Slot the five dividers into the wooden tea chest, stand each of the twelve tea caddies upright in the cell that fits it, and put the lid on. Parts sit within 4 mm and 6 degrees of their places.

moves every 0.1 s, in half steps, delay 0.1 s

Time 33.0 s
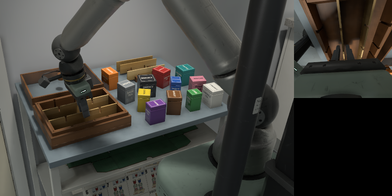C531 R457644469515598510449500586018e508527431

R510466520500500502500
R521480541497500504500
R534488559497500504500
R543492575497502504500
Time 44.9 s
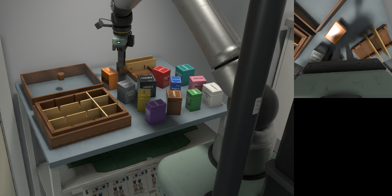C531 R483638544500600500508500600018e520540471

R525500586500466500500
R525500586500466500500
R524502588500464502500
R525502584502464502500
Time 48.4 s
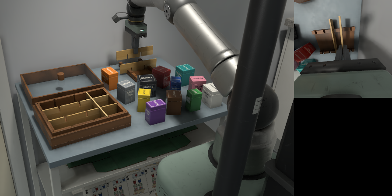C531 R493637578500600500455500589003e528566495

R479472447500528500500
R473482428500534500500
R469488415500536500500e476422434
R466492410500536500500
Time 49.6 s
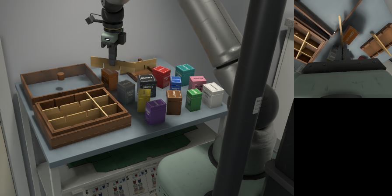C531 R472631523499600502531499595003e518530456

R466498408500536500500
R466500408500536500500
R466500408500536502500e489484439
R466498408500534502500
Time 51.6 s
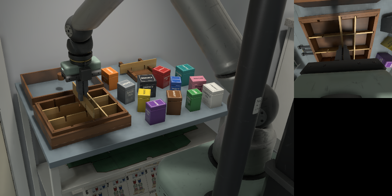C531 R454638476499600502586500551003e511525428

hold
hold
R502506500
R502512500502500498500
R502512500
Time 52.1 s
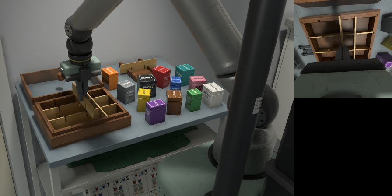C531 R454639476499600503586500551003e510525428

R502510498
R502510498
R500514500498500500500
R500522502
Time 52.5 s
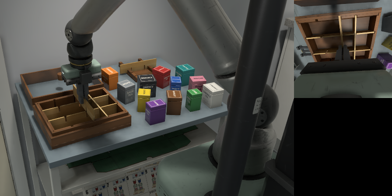C531 R455641475499600503586499551003e509526428

R498528502496500497500
R500530500
R500530500
R500522500
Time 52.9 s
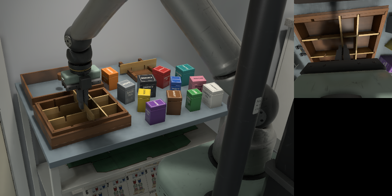C531 R455647476501600501586499551003e506530431

R500514500
hold
hold
hold
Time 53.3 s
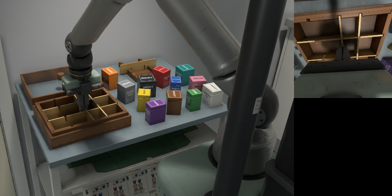C531 R455650476501600501586499551003e505530431

R500500500498500500515
hold
R500500500500500500500
hold
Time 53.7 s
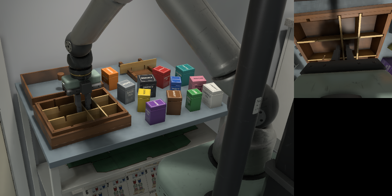C531 R455650476501600500586499551018e505530431

R500494500
R500482502
R500468500
R500460500
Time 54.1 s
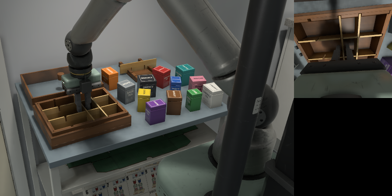C531 R455647476501600501586499551018e507529430

R503460507500496500500
R509470520500486500500
R517482540500476500500
R528488560500470500500
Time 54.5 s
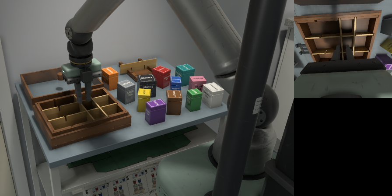C531 R456640479501600501582499557018e511526432

R533492573500466500500
R536496582500464500500e508506544
R537498586500464500500
R537498586500464500500
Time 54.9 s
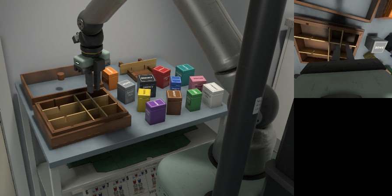C531 R463638495500600501564499576018e513527442

R539498585500464500500
R537500584500464500500
R537498586500466500500
R539498587500466500500
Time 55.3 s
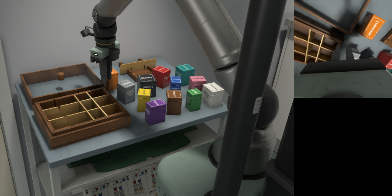C531 R472638514500600500541500591018e517530454

R539500585500464500500
R537500584500464500500
R535500584500464500500
R537500586500464500500
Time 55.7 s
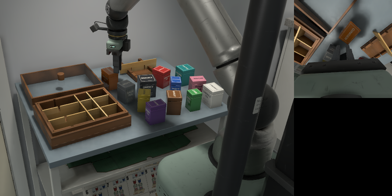C531 R480637533500600500515500599018e521535467

R539500587500464500500
R539500585502464500500
R537502584502466500500
R537502584500466500500e516548554
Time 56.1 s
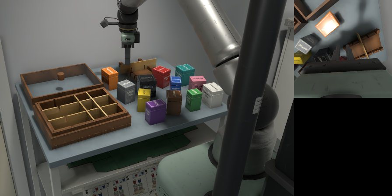C531 R489637552500600500487500599018e526543479

R534504580500464500500e515550550
R530504569500464500500
R523508551500468500500
R516514535500476502500
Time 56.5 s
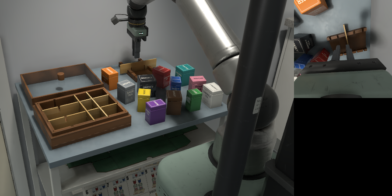C531 R496638568500600500461501592018e529554489

R510518522502484500500
R502520509
R500516500
R500512500
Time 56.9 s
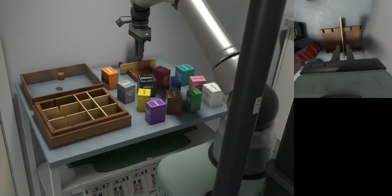C531 R497642572500600500452500588018e530557491

R500508500
hold
hold
hold
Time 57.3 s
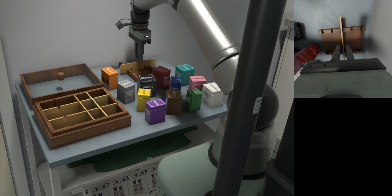C531 R498643572500600500452500588018e530558492

hold
R500518500
R500536500
R500538500
R500524502
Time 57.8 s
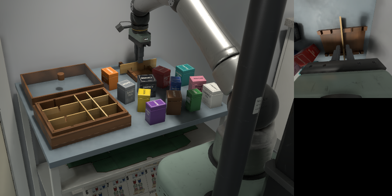C531 R497648572500600500452500588018e529560493

R500514500
R500508500
hold
hold
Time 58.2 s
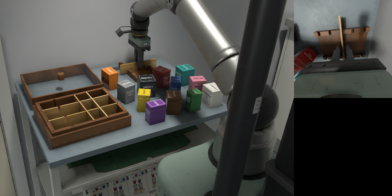C531 R497651572500600500452500588018e529561493

R500500500500500500482
hold
hold
hold
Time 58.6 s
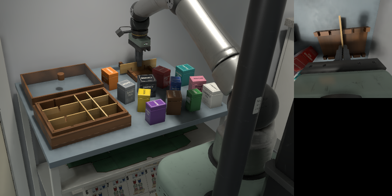C531 R497651572500600500452500588003e529561493

hold
hold
R500484500
R500464500
R500440500
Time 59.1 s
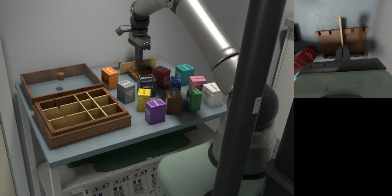C531 R497647572500600500452500588003e530559492

R498428498498502500500
R493436484498510500500
R483456468500518500500
R469472446500526500500
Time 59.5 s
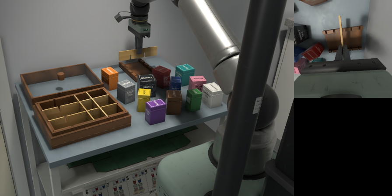C531 R496634569500600500459500591003e530552488

R459482427500532500500
R453490414500536500500
R452492408500536500500
R450494405500536500500e472456434
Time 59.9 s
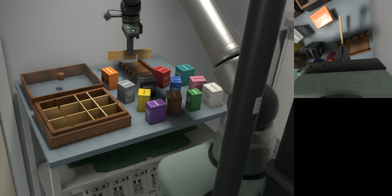C531 R486632551500600501484499599003e525540475

R448496407500536500500e471462436
R448498407500534500500e477468439
R450496407500534502500e478472441
R450496407500536502500
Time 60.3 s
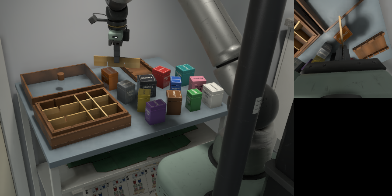C531 R474631530499600501511499599003e520533461

R450498407500536500500
R448500407500536500500
R448498407500536500500
R450498407498536500500
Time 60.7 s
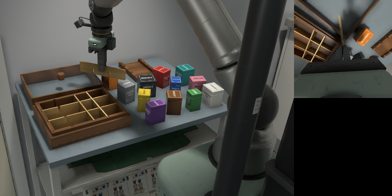C531 R463631510499600502538498592003e515528449

R450500407498534502500
R448500407500534502500
R448500407500536500500
R448500407500536500500
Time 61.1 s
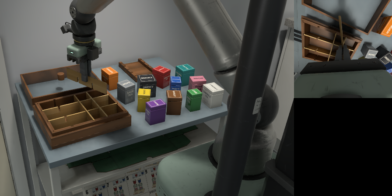C531 R452630489499600502562499579003e512526437

R450504407500536502500
R458506419500536502500
R465510435500534502500
R472518452500528502500
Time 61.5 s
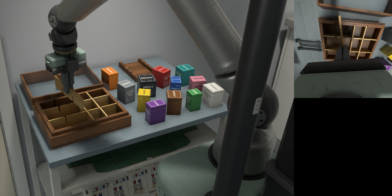C531 R442632471499600502580500559003e508527428

R482526468500522500500
R492528486500512500500e480512486
R498522498
R500512500
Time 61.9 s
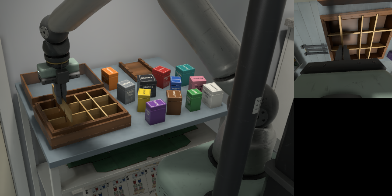C531 R440637467499600502586500551003e505529425

hold
hold
hold
R500506500
R500512500
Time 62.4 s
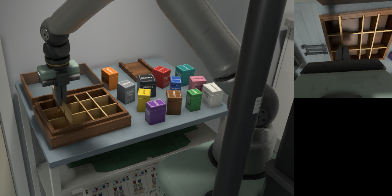C531 R440638467498600502586500551003e504530425

R500512498
R502508498
R502510498
R500514500500500498500
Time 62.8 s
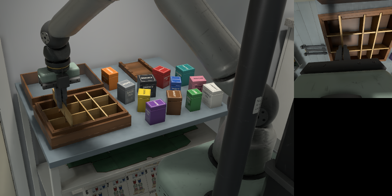C531 R440640467498600502586500551003e503530425

R500522500498500498500
R500528500496500497500
R500532502
R500530502498500500500
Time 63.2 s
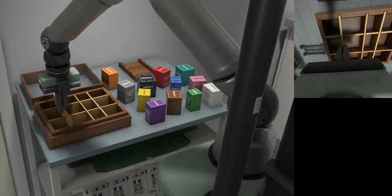C531 R440646467500600501586499551003e500533427

R500522500
R500512500
hold
R500502500
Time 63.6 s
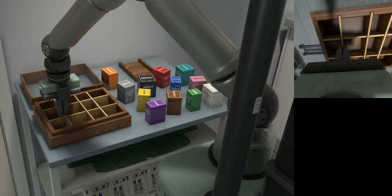C531 R440650467500600500586500551003e499535428

hold
hold
R500500500500500500515
hold
hold
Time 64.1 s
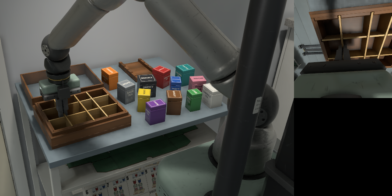C531 R440650467500600500586500551018e499535428

hold
R500494500
R500482500
R500468500
R500458500
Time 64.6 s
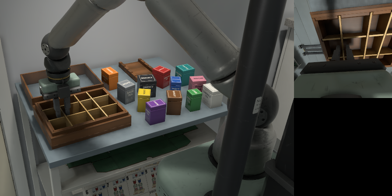C531 R440647467500600500586500551018e500533427

R508460503
R523468508
R546476517500502500540
R571484523500502500540
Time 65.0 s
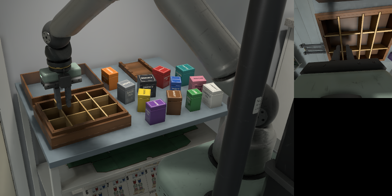C531 R443639468500600500586500551018e506528427

R588488531500502500540
R597492534500502500514
R601494535500502500500
R601494535500502498500
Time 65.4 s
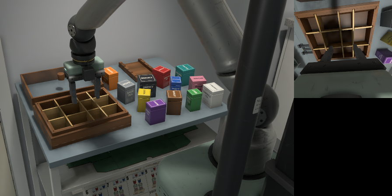C531 R463637475500600500587500549064e518520430

R601496535500502498500
R601498535500502500500e546480506
R601496535500504500500
R600496533
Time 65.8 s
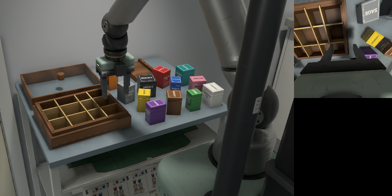C531 R486636483499600500588500548064e529515431

R601498535
R601498535500502498500
R601498535
R601500535500502500500
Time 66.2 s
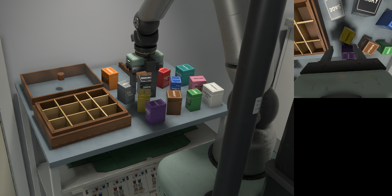C531 R508635490500600500588500547064e539512434

R601500535500504500500
R599500535
R601500535500502498500
R601502535
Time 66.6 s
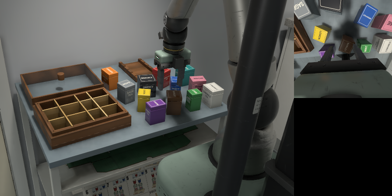C531 R530635498500600500589500545064e546511437

R601502535500502500500
R601504535
R594504532500502498500
R580506527500504498500e503510529
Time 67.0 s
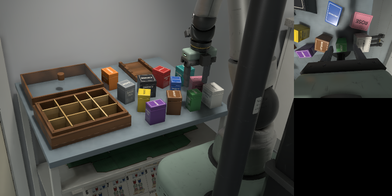C531 R553636505499600500590500544064e550512443

R561508522
R542510516
R524506511
R509504504
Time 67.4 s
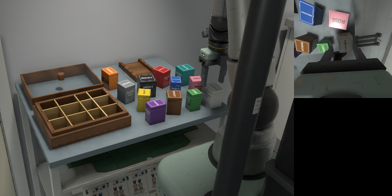C531 R565638509500600500591500542064e551514448

hold
R500500500
hold
R500508500
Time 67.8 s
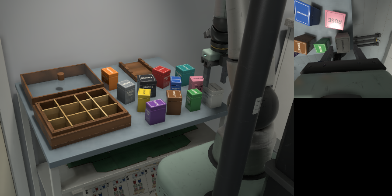C531 R565638510500600500591500542064e551514449

R500524500
R500532500
R500528500
R500518500
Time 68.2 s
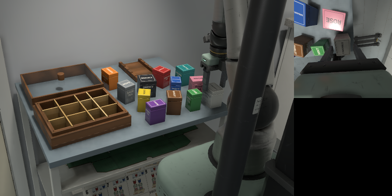C531 R565644510500600500591500542064e549516453

R500508500
R500504500
hold
R500500500500500500474
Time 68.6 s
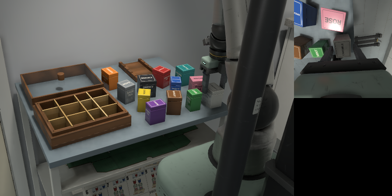C531 R566645510500600500591500542064e549517454

hold
hold
hold
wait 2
R500478500
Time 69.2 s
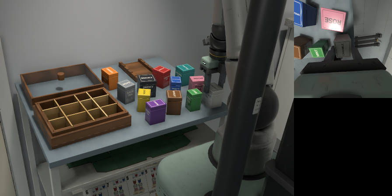C531 R566645510500600500591500542049e549517454

R500452500
R500424500
R498412500498498500500
R487428494498492500500
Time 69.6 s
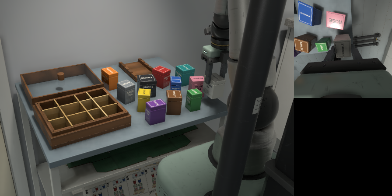C531 R565630510500600500590500543049e553512443

R470454486500482500500
R447474476500472500500
R429484466500468500500
R417490462500466500500
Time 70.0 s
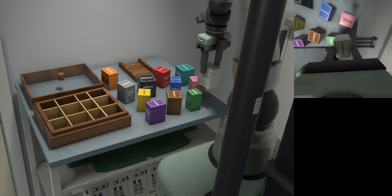C531 R555623505500600500581499559049e557509433

R412492459500464502500
R410494459500464502500
R410496459498464500500
R410498459498464500500
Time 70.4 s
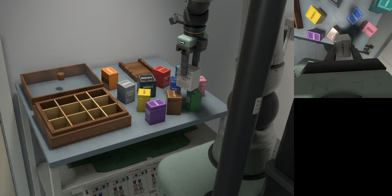C531 R535622496501600500561500579049e558508428

R410498461500464502500
R412496459500464502500
R410496459500464502500
R410498459500466500500
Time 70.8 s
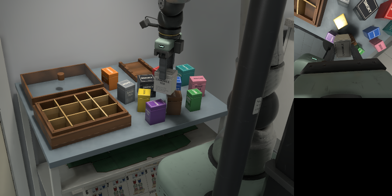C531 R515621487500600500537500593049e555508426

R410500459500466500500
R410500459500464502500
R412498459500464502500
R412498459500464500500
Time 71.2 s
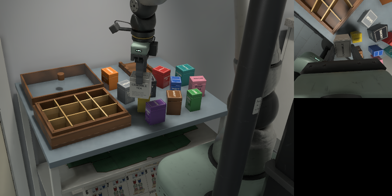C531 R495621478500600500511500599049e548509427

R410500459500464500500
R410500459500466502500e451512499
R412500459500466502500
R410500459500464500500
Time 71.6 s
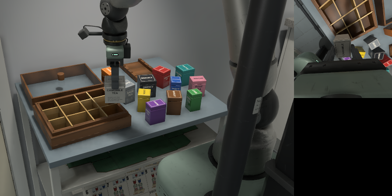C531 R475621469500600500484500599049e538511427

R414502462500464500500
R423506465500464502500
R438508472500466502500
R455518479500472502500
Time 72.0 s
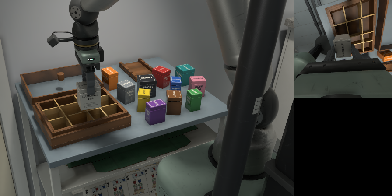C531 R459622461500600500458500591049e528515429

R470526486500480500500
R485528493500488500500
R494524497
R500514500
